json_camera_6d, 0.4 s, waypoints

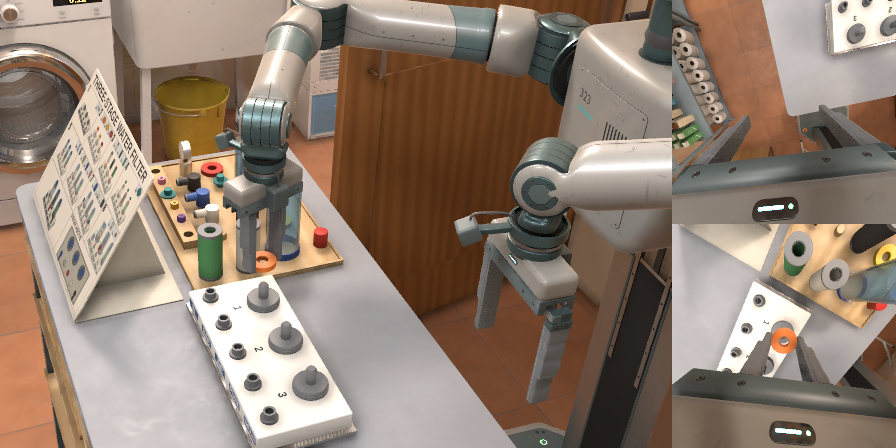R -123 57 1630, -6 82 57, 73 -36 58, 45. L 217 161 1206, -6 82 57, -34 -55 76, 128. Base. Camera 1110, 6 -82 -57
{"right": {"position": [-0.123, 0.057, 1.630], "rotation": [-0.681, -0.451, 0.577, 0.730, -0.357, 0.583], "gripper": 0.045}, "left": {"position": [0.217, 0.161, 1.206], "rotation": [-0.940, 0.146, -0.308, -0.335, -0.552, 0.763], "gripper": 0.128}, "base": [0.000, 0.000, 0.000]}

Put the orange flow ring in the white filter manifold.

{"right": {"position": [-0.121, 0.082, 1.639], "rotation": [-0.682, -0.448, 0.579, 0.729, -0.352, 0.587], "gripper": 0.039}, "left": {"position": [0.217, 0.161, 1.207], "rotation": [-0.940, 0.145, -0.308, -0.336, -0.552, 0.763], "gripper": 0.128}, "base": [0.000, 0.000, 0.000]}
